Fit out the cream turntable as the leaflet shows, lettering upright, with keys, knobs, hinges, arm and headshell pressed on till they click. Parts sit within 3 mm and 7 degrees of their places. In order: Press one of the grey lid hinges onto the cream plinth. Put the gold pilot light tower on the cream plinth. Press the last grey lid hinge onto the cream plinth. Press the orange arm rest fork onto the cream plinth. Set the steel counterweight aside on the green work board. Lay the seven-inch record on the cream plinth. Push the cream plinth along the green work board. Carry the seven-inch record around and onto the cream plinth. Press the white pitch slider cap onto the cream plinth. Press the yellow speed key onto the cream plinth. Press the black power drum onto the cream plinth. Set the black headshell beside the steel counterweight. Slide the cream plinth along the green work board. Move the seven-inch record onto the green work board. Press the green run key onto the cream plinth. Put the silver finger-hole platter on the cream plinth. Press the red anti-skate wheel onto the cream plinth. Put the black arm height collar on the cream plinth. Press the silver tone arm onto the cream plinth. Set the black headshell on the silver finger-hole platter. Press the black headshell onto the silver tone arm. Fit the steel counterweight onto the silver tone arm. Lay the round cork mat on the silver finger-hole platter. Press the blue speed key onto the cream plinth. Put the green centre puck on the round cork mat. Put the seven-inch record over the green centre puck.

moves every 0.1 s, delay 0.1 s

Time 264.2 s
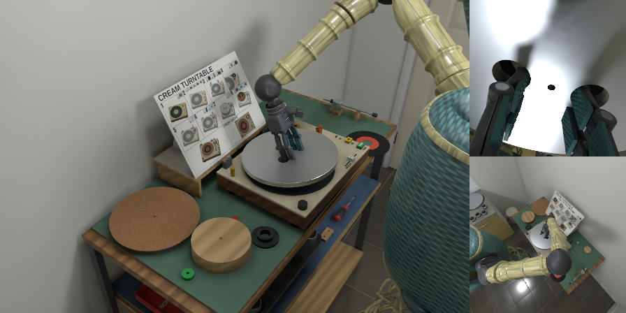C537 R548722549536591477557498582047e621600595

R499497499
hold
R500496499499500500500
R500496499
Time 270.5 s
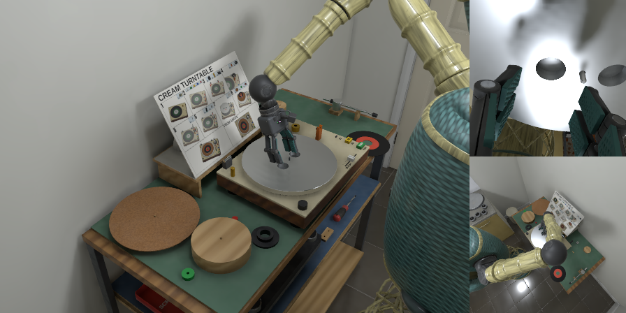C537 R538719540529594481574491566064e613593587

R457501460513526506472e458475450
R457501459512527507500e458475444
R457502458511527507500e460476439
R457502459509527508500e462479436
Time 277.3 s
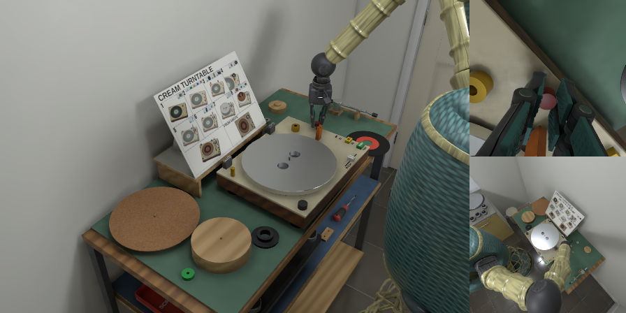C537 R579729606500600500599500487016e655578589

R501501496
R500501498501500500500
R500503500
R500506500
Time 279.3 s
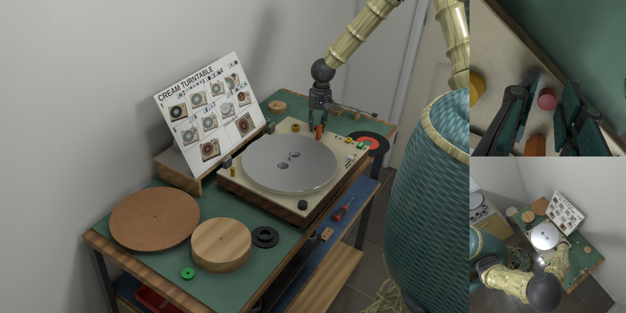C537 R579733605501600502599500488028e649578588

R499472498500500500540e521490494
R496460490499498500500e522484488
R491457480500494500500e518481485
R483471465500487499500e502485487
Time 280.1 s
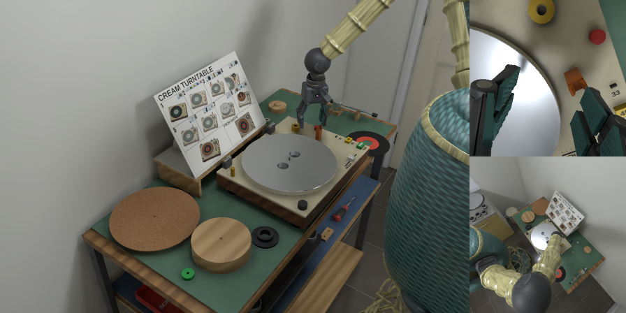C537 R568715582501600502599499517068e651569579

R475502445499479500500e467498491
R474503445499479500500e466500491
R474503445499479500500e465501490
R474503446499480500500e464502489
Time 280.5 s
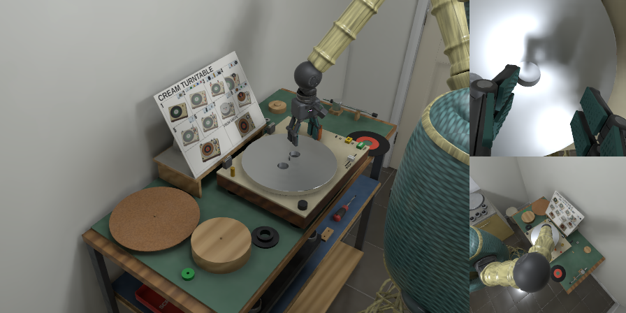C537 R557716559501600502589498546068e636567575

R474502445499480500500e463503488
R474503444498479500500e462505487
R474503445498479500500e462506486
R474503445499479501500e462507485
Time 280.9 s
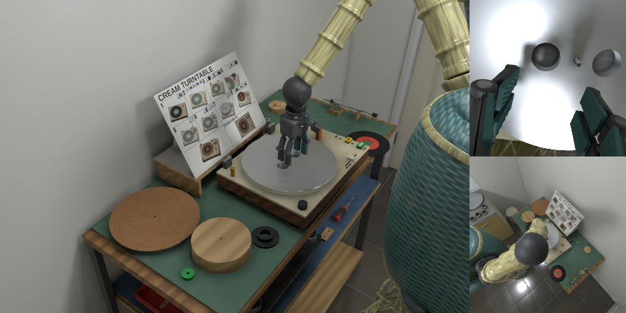C537 R546717536501600501570498571068e620568568

R474503445499479501500e461508484
R474503445499479500500e461510482
R473503445499479500500e462512481
R474503445499479500500e463513480
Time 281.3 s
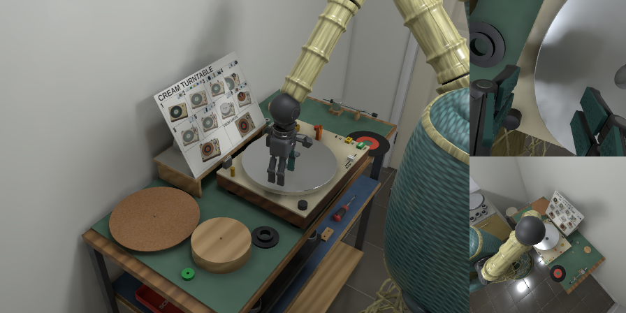C537 R535718512501600501545498589068e602571560

R475504446498480501500e463514480
R478511453498482500500e463517482
R482520463499485500500e465520483
R488528477499491501500e469520485
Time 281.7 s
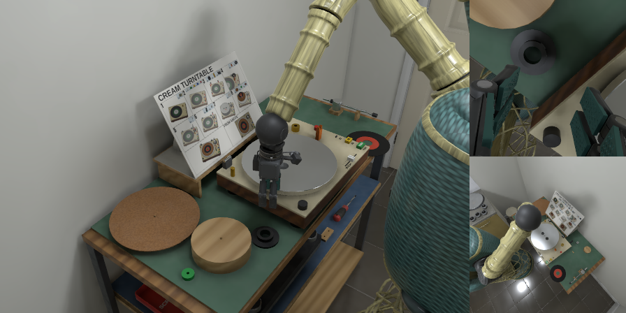C537 R525721491501600501518499598068e586576551

R494533488e474518488
R498534496e478517489
R500535500500500500500e480517490
R500530500e483515491
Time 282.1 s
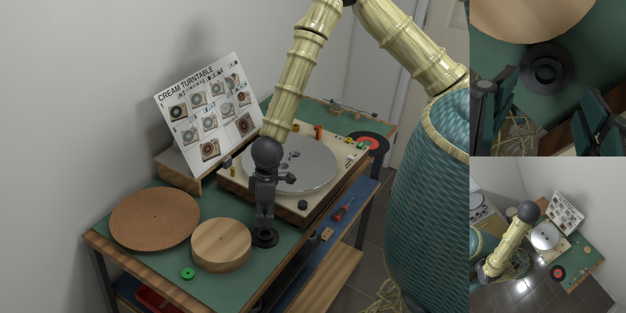C537 R522735486500600500513500599068e574585545

R500524500e486512492
R500513500e492506495
hold
R501500500
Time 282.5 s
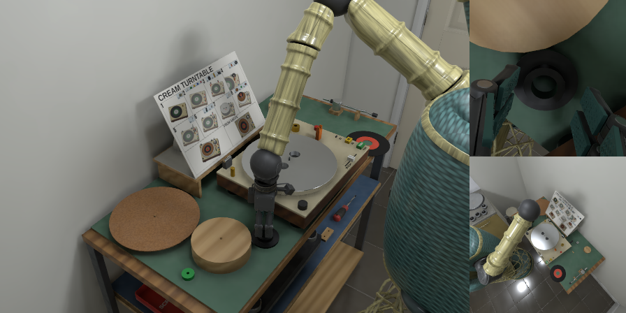C537 R522744486501600500513500599068e568590542

hold
R500502499
R501509498
R502517497
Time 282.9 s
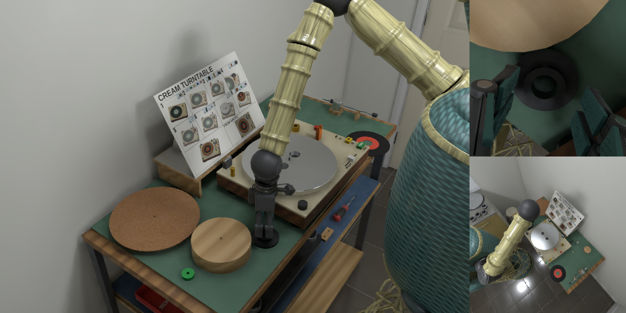C537 R522745486500600500513500599068e568590542

R502520497
R500517499e491510497
R500510500e495507500
Re499502500
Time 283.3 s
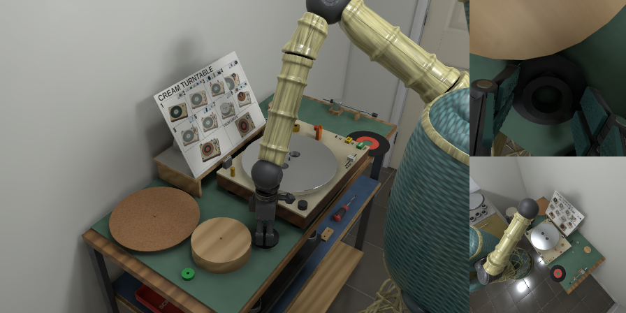C537 R523753485501600500513500599068e563595539

R500500500
hold
R500500500500500500460
R500500500499500500460
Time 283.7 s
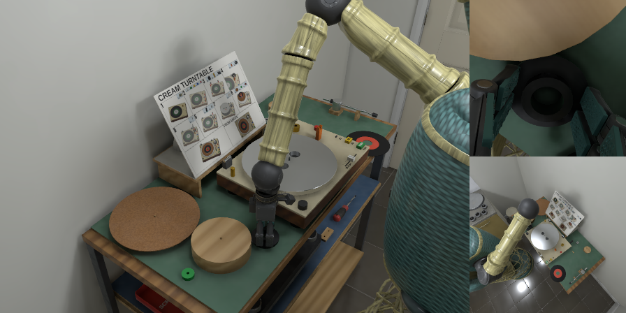C537 R523753486500600500513500599063e563595539

R500500500499500500460
R500500500500500500490
R500498500500500500490
R500487500500500500490
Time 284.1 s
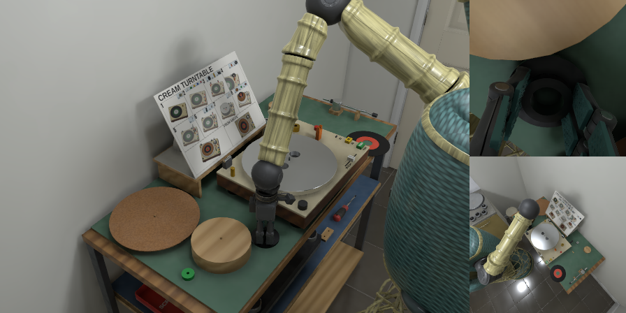C537 R523753486501600500513500599047e563595539

R500472500
R501457499e524476513
R501447500e530473517
R501442502e535473520
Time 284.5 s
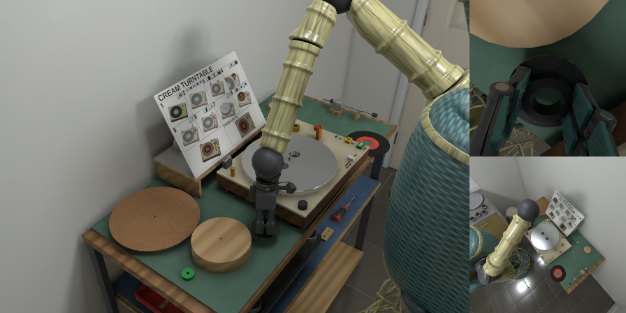C537 R523736486500600500513500599047e573585544

R502444507e537476522
R507456523e539482528
R512470540e541489536
R515487552e539498539
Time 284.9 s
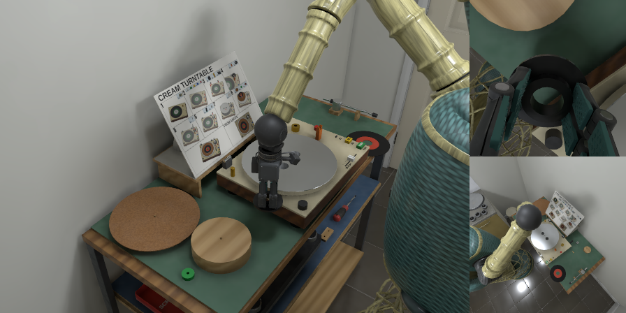C537 R525718492500600500513500599047e585577551

R516497556e537503538
R517502556e536505536
R516501556e538505534
R516501557e539507532
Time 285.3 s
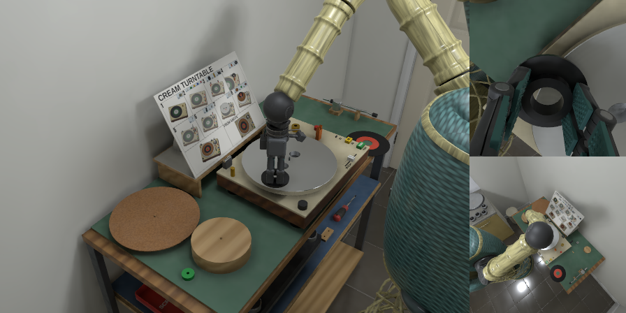C537 R532716516500600499513501599047e602578568

R517501557e539508530
R517502557e540509529
R517501556e540510526
R516501557e540511524
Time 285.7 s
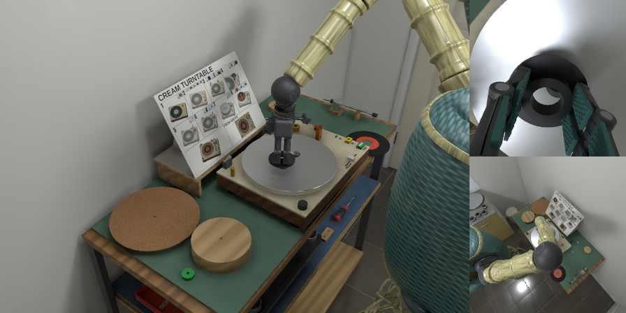C537 R540717541500600499513501599047e620582582

R516501557e539511522
R516501557e539512521
R516501557e538513519
R516501557501500500500e536514516
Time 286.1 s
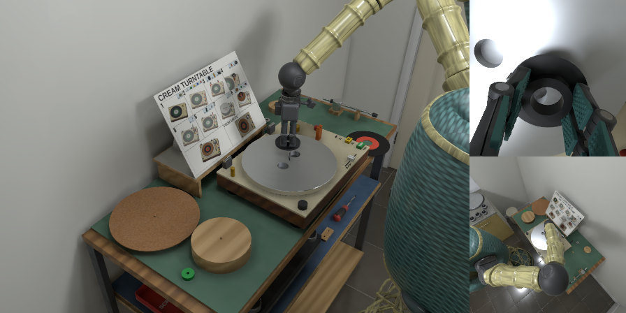C537 R547717566500600499513501599047e638588593

R516501557e534514514
R516501557e533515513
R516501556e530515512
R514504549e523514509
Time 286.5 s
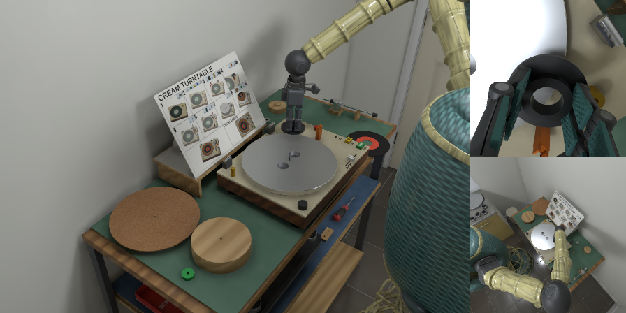C537 R555718590500600499513501599047e654594600

R511506540e515512507
R506513524
R501516509
R499513501
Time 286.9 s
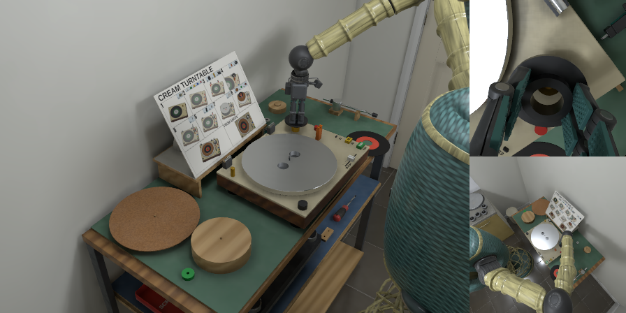C537 R559723605500600499513501599047e661600603

hold
hold
hold
R500499499
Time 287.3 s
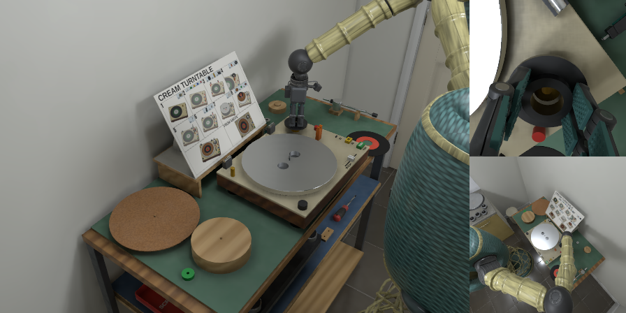C537 R559725605500600500513500599047e660601604

hold
hold
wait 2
R499499499
hold
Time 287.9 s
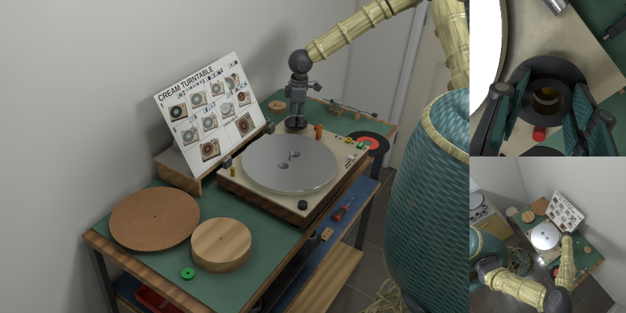C537 R559725605500600500513500599047e659601604

hold
hold
R500501499
R500503499499500500500
R500505499
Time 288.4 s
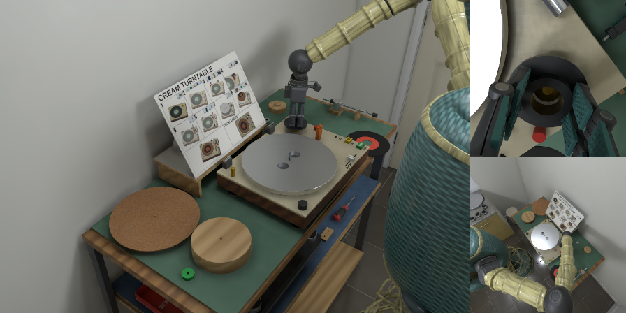C537 R559725605500600500513500599047e659601604

R500506500
R500508500
R500509499
R500509499e497505502
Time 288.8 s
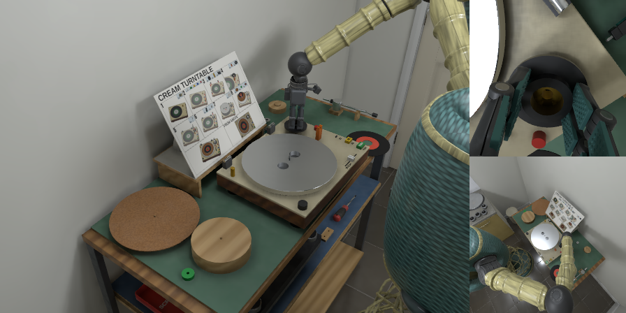C537 R559728605500600499513501599047e658602604

R500508499e497505502
R500506500e498504502
hold
R500501499
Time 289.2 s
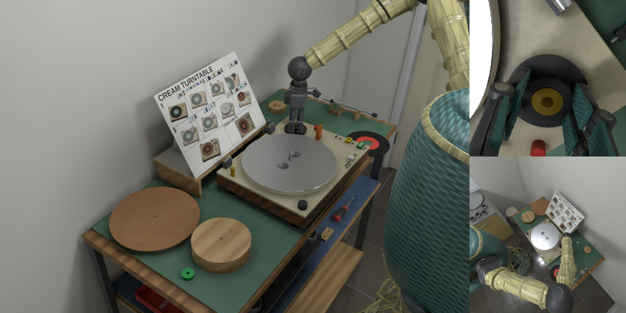C537 R559732605500600499513501599047e657604605

hold
hold
hold
R500501499500500500519
hold
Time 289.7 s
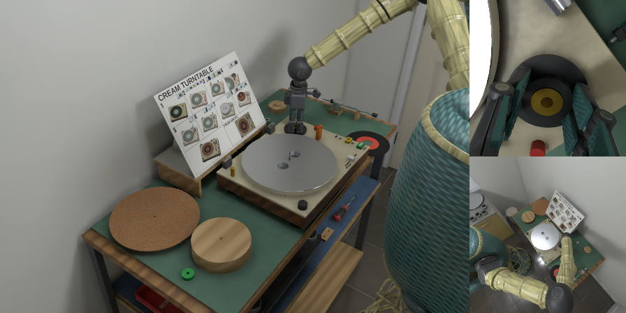C537 R559732605500600500513500599047e657604605

hold
R500499500499500500500
R501497500
R503487503500501500500
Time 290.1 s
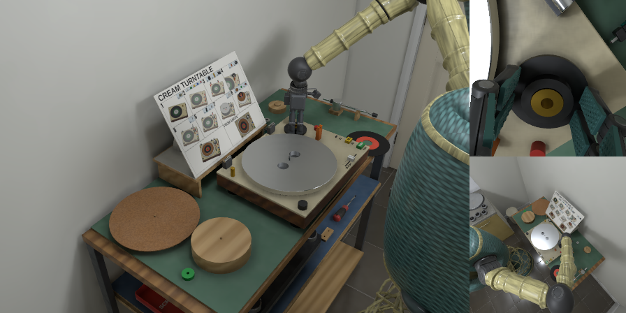C537 R559732605500600499513501599066e657604605

R508479510500503500500
R520482525500506500500e531501501
R532493539500509500500e540509504
R538500547500510500500e541511503
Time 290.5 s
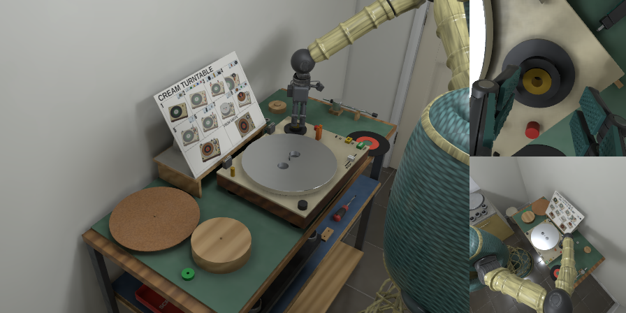C537 R565725612500600499519501598066e669604605

R539501548500511500488e539513502
R538499547500511499500e538513501
R538499546501511499500e534514501
R539499547501511500500
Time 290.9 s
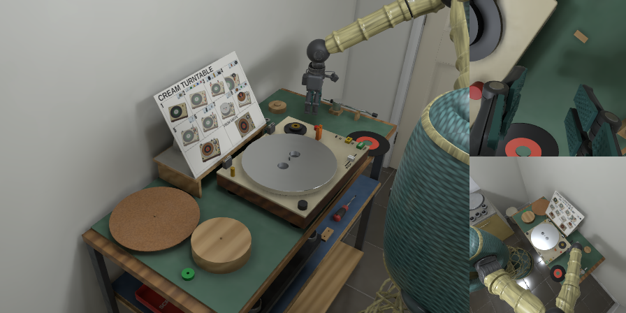C537 R582725633500600499535501594054e686610606

R539500548501511500500
R538500547501511499500e525513499
R537499547501511499500e523514499
R537499546501511499500e518514500
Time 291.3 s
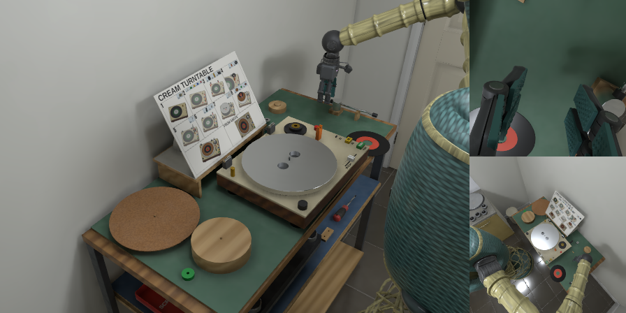C537 R597726651499600499548501588054e696615605

R535501544501510500500
R527512533500507500500
R516524520501504499500
R506528508501502499500
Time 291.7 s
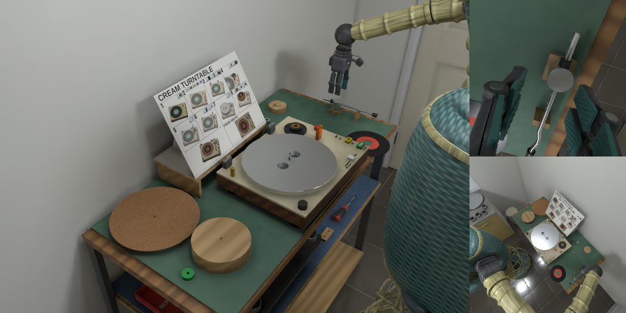C537 R612728669499600499560502580054e702621605

R500524501e494509505
R498513498
hold
hold
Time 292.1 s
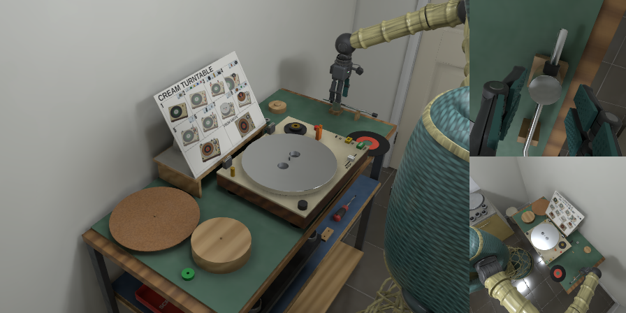C537 R614738671500600499561501579054e699624607

R499498497
R499500497
R499509498
R499517499
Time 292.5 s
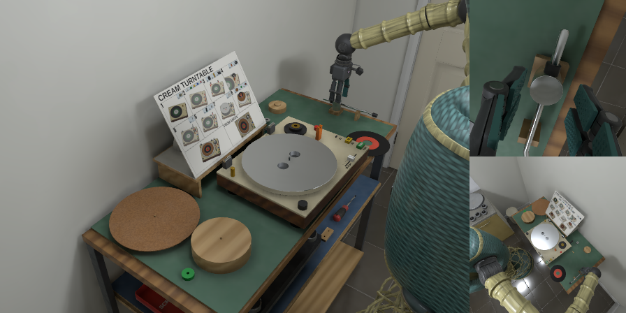C537 R614738671500600499561501579054e699623607

R499521499
R499518500
R501511500
hold
